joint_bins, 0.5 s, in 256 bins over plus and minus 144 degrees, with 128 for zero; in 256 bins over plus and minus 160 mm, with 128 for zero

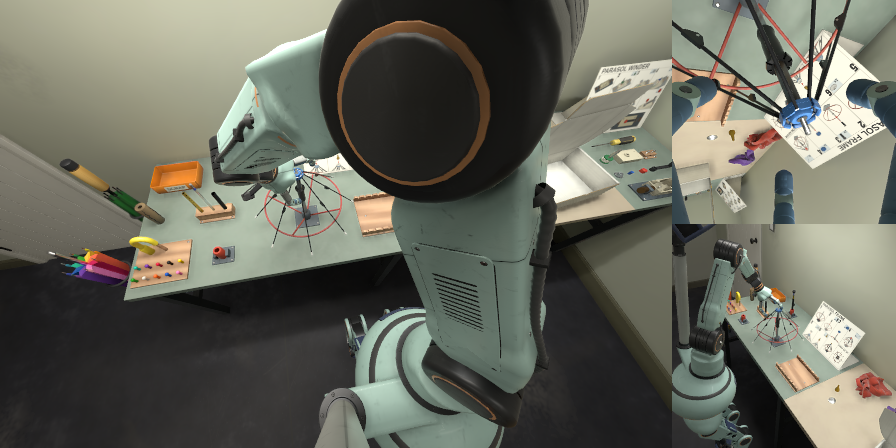R joints -43 22 108 -55 50 88, 451 241 278, 48 -31 -82, 86 -3 51, 110, tips 0 -65 147, 53 30 146, -54 31 147. Torso joints 283. Base. Camera 35 199 774, 45 -8 -89, -18 -98 0

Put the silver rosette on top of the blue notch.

144 127 129 131 118 104 129 128 139 128 116 121 122 140 121 124 128 128 128 128
